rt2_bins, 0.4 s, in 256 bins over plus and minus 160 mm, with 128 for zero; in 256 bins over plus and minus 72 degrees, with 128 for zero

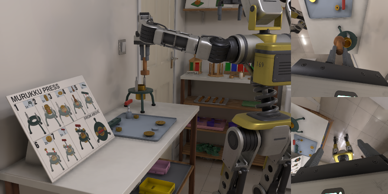R 401 -44 504, 0 0 -100, 0 -100 0, 110. L 480 411 295, 0 -1 -100, 79 62 -1, 21. Base. Camera -1138 888 486, 93 -28 -23, -29 -96 0

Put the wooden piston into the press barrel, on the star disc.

0 128 128 128 128 128 128 0 171 133 121 128 128 132 255 128 128 128
